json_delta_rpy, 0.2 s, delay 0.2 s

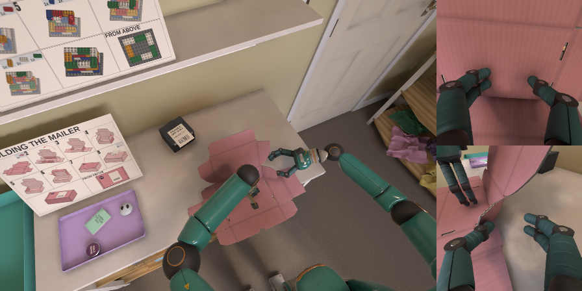R 547 -165 37, 33 85 -41, 93 -36 0, 49, tips 0 -34 145, 12 33 147, -12 33 147. L 483 18 19, 0 -1 -100, 0 100 -1, 62, tips 0 41 145, 12 -39 146, -12 -39 146. Base. Camera 285 199 891, 45 -19 -87, -41 -91 -1

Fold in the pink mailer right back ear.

{"right": {"position": {"x": -4.7, "y": 12.1, "z": 0.4}, "grip": 0.40}, "left": {"grip": 0.55, "index": {"index_x": 0.0, "index_y": -1.1, "index_z": 1.1}, "middle": {"middle_x": 0.0, "middle_y": -1.2, "middle_z": 1.1}}}
